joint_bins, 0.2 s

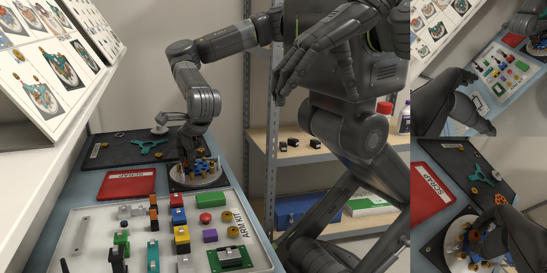R joints 78 19 -99 99 67 -115 172, 402 -121 785, 0 0 -100, 1 -100 0, 23, tips 15 29 124, 24 67 126, 6 66 125, -10 41 61, -21 40 55. L joints 62 89 -27 144 96 -77 33, 303 263 1052, -1 0 -100, -91 41 1, 96, tips 15 12 123, 21 -106 124, 4 -106 125, -13 -107 122, -28 -104 102. Torso joints 261. Base. Camera 648 648 1185, -34 -86 -38, -92 38 -4

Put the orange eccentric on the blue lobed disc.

137 133 114 147 123 142 123 22 128 128 128 128 128 128 128 128 128 128 128 128 128 128 128 127 128 127 128 127 129 128 255 128 128 128 128 128 128 128 128 128 128 128 128 128 128 128 129 128 128 128
